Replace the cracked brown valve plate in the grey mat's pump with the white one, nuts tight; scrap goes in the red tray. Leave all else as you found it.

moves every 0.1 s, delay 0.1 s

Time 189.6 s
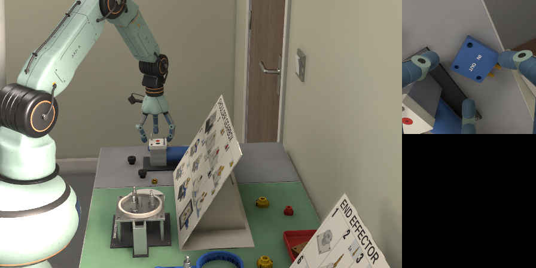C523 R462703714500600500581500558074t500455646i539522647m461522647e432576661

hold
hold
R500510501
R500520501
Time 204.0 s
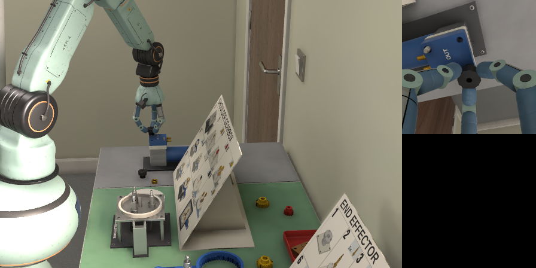C523 R460687695500600500432500574021t500482646i517509646m483510646e427560645

R499500499500559500500
R499500499500560501500
R500501499500559501500i488495494m510491494
R500501499500559501500
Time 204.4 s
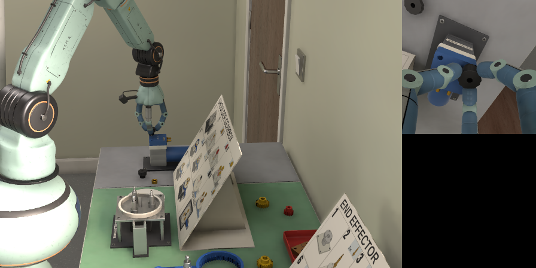C523 R460687695500600500515500599022t500482646i517509646m484510646e427560645

R499500499500559500500
R499500499500559500500
R499501500500558501500
R500500500500559501500
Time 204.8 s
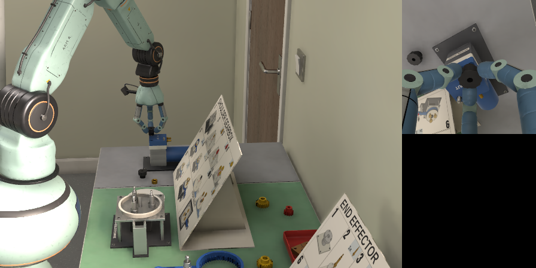C523 R459687695500600500587500550021t500482646i517510646m484510646e427560645

R500500500500559500500
R500500500500560500500
R500500500500559500500
R500501499500559500500
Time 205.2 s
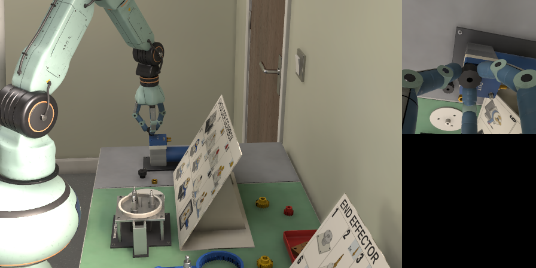C523 R459687695500600500593500463021t500482646i517509646m484510646e427560645

R500500499500559500500
R500500500500559500500
R500500500500559500500i488495495m508492496
R500500499500558500500
